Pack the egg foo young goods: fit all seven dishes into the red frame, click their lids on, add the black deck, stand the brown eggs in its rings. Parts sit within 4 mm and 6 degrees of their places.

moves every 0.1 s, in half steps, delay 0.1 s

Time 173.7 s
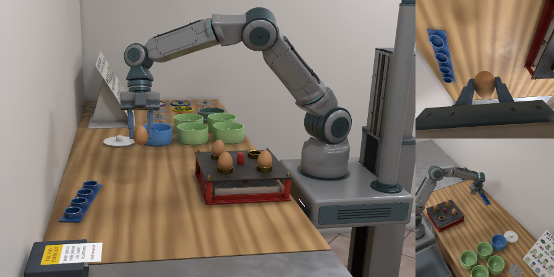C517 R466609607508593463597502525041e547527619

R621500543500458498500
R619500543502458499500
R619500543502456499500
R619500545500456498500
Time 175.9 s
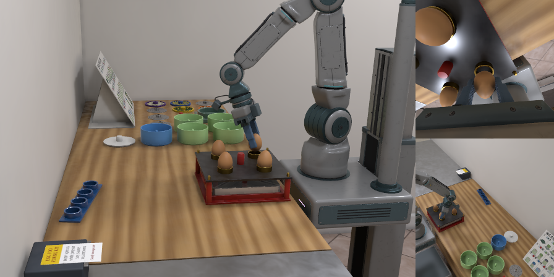C517 R544623636534593487535500594041e590509641

R500508500
R500510500
R500510500
R500510500
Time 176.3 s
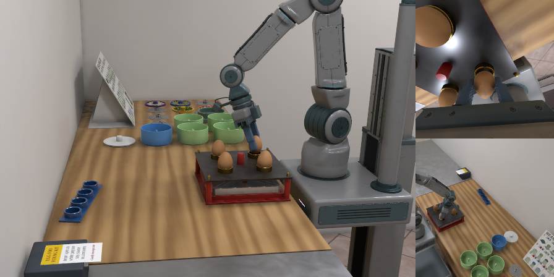C517 R545624636534593487535500594041e588509640

R500508500
R500508500
R500508502
hold
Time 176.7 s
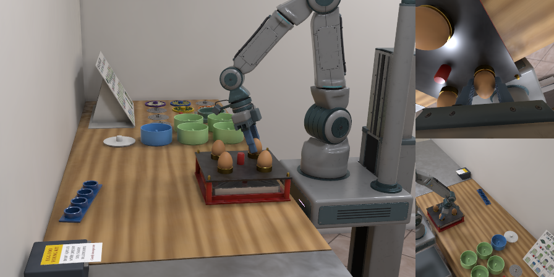C517 R545626636534593487535500594041e586509639

R500504500
hold
hold
R500500500
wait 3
R500500500500500500512
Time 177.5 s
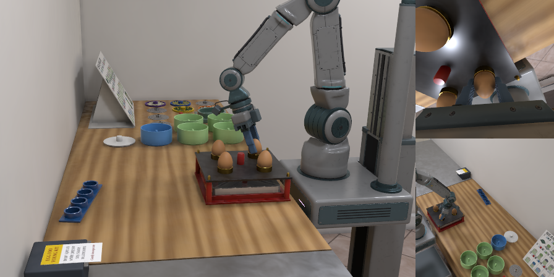C517 R544627636534593487535500594040e586509639

hold
hold
hold
R500498500
R500492500
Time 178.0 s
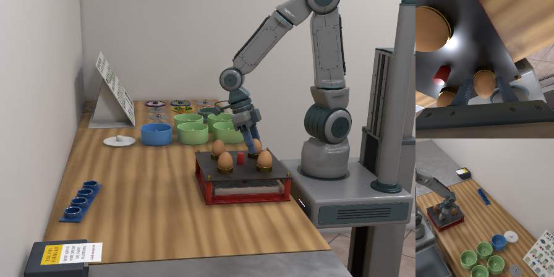C517 R544626636534593487535500594052e586509639

R500474500
R500446500
R501424504500498500540
R503410515500500500540
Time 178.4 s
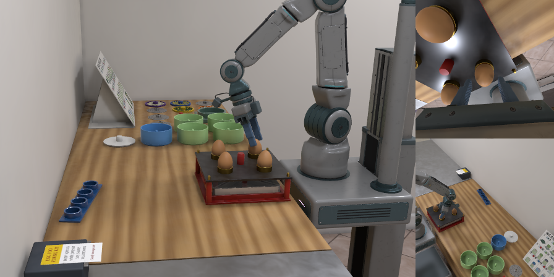C517 R544616637534593487535500594058e595509644

R504410536499500498540
R506420569499500498522
R506438596500500500500
R510464615
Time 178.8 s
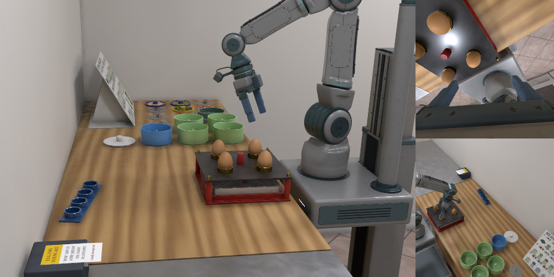C517 R546599650534593487535501594110e606509649

R511484618
R510496607
R507500584502500499500
R504500552
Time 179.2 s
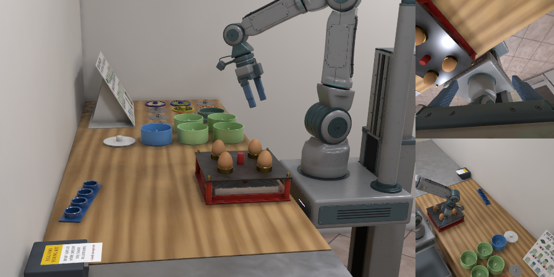C517 R548596672534593487535501594110e603509649

R502500525
R502500511
hold
hold
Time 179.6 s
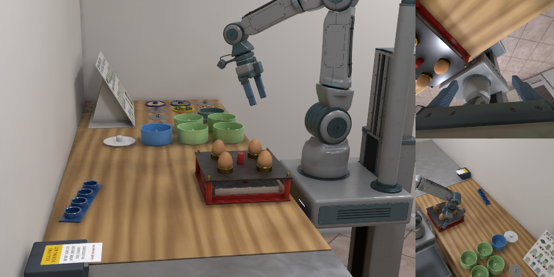C517 R548596676534593487535500594110e602509648

hold
R500500492500498500500
R501502478500492502500
R500502447499482506500
R501500416498474508497
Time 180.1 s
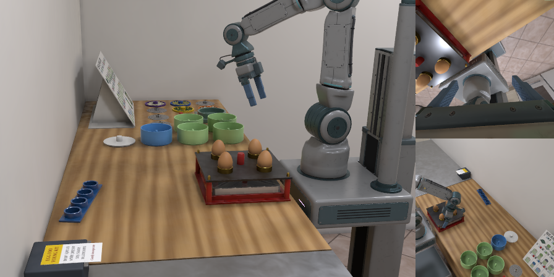C517 R548597672533594489531500595110e606509649

R503500392500466508500e551508527
R502502379498460510497
R501512375495458511500
R501524373496460509497
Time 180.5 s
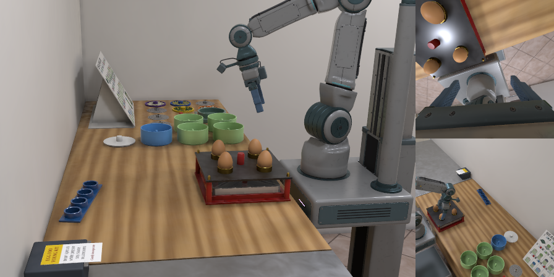C517 R548597648529596497504502600104e614510654

R502544371494460509500
R502560371492460508497
R501566383492464508500
R501562402492468506497
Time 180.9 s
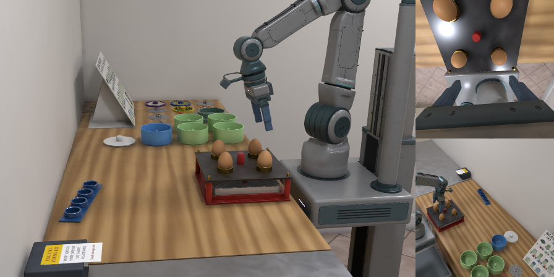C517 R549607620523597501474505596098e606509649

R501544434495478505500
R500526465497490503497
R499510487
R499502496498500501497
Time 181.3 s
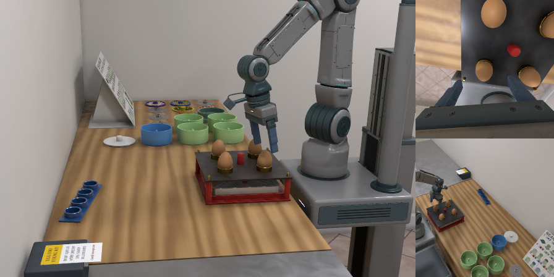C517 R549616608520598502461506592092e600508644

hold
R500500500498500500497
hold
R500500502500500500497
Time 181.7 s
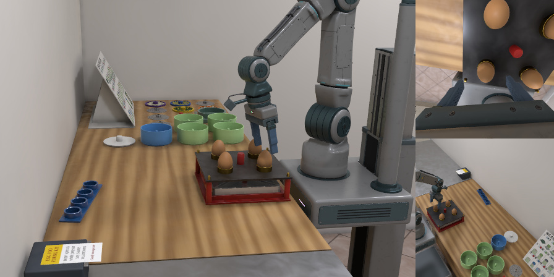C517 R549616608519598501461507592086e600509644

hold
R500500500500500500497
hold
R500500500500500500497
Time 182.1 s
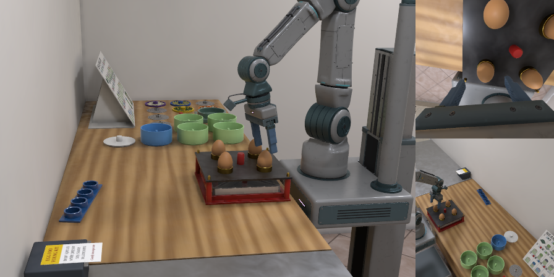C517 R549616608519598501461507592080e600509644

hold
R500500500500500500497
hold
R500500500500500500497
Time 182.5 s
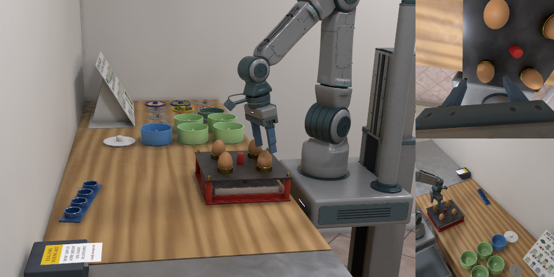C517 R549616608519598501461507592074e600509644

hold
R500500500500500500497
hold
R500500500500500500497
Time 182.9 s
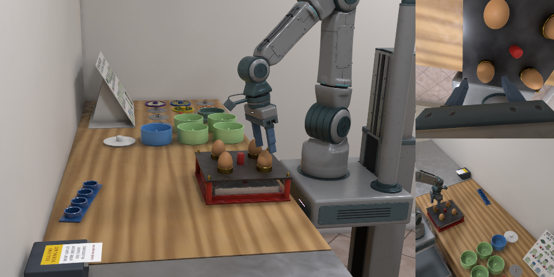C517 R549616608519598501461507592068e600509644

hold
R500500500500500500497
hold
R500500500500500500497
